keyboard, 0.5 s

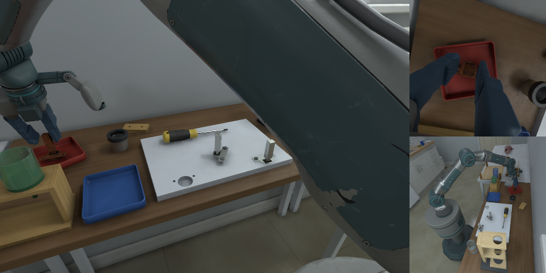R -393 311 495, -11 95 31, 94 0 35, 32. Base. Camera 378, 0 53 85, 100 -1 0

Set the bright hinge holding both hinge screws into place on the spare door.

> d55 r45 s4 k7 e33 j9 z3
